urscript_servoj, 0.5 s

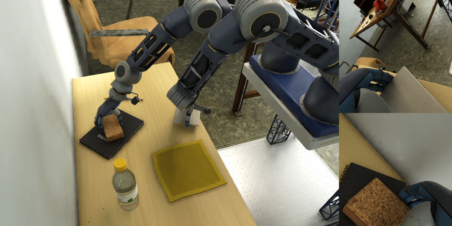R joints 0 68 -7 69 72 21 -70, 893 -118 38, -3 17 -98, 99 14 0, 57, tips 13 5 104, 17 74 105, 3 74 105, -10 74 102. L joints -8 54 10 103 44 44 -139, 594 -80 50, -3 0 -100, 45 89 -2, 81, tips 13 15 101, 18 -93 101, 3 -94 101, -10 -93 101. Torso joints 541. Camera 866 569 759, -20 -68 -71, -96 29 0
servoj([0.0032, 1.1844, -0.1249, 1.2005, 1.2567, 0.3638, -1.2146]) # right
rq_move(76) # right
set_thumb([0.013, 0.005, 0.104]) # right
set_index([0.017, 0.074, 0.105]) # right
set_middle([0.003, 0.074, 0.105]) # right
set_ring([-0.010, 0.074, 0.102]) # right
servoj([-0.1359, 0.9345, 0.1759, 1.7956, 0.7641, 0.7620, -2.4334]) # left
rq_move(0) # left
set_thumb([0.013, 0.015, 0.101]) # left
set_index([0.018, -0.093, 0.101]) # left
set_middle([0.003, -0.094, 0.101]) # left
set_ring([-0.010, -0.093, 0.101]) # left
set_torso([0.541])

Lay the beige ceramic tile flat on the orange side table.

servoj([0.0100, 1.1918, -0.1125, 1.1999, 1.2665, 0.3529, -1.2323]) # right
rq_move(68) # right
set_thumb([0.013, 0.002, 0.104]) # right
set_index([0.017, 0.076, 0.105]) # right
set_middle([0.003, 0.077, 0.105]) # right
set_ring([-0.011, 0.077, 0.102]) # right
set_thumb([0.012, -0.004, 0.105]) # left
set_index([0.017, -0.081, 0.105]) # left
set_middle([0.003, -0.093, 0.102]) # left
set_ring([-0.010, -0.086, 0.103]) # left
